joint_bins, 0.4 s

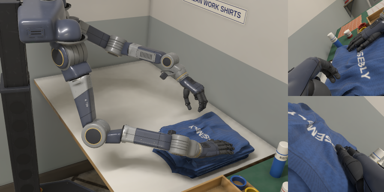R joints 58 33 -35 58 69 -47 -63, 597 -426 820, 37 8 -92, 90 20 38, 29, tips 56 104 75, 27 143 97, 4 153 102, -18 144 97, -39 123 85. L joints -11 66 -62 43 63 -38 -11, 619 -204 938, 14 -21 -97, -56 79 -26, 37, tips 15 -21 124, 23 -73 125, 6 -73 126, -10 -41 66, -22 -39 60. Torso joints 608. Base. Camera -52 -1373 1692, 30 83 -47, 95 -31 7

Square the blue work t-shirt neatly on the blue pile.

128 128 128 128 128 128 128 40 128 128 128 128 128 128 128 128 128 128 128 128 128 128 128 113 133 149 86 171 128 55 99 128 128 128 128 128 128 128 128 128 128 128 128 128 128 128 128 128 128 128
